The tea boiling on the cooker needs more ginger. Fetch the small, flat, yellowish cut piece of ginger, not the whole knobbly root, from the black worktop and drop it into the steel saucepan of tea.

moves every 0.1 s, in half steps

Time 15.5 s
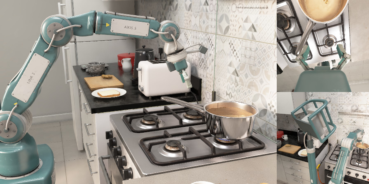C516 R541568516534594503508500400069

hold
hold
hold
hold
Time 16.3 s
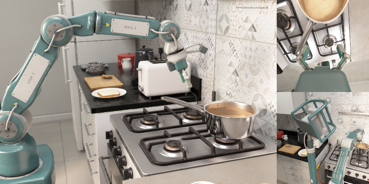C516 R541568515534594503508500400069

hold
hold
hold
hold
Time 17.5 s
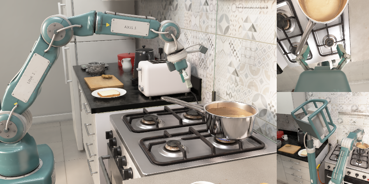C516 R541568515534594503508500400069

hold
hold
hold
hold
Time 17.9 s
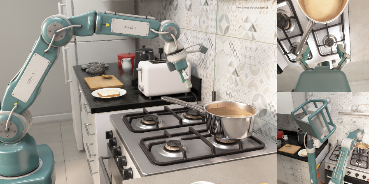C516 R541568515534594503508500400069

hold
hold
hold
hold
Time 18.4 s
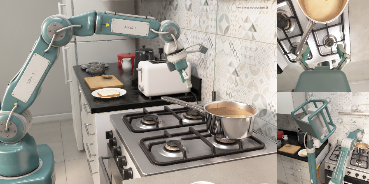C516 R541568515534594503508500400069

hold
hold
hold
hold
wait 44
done
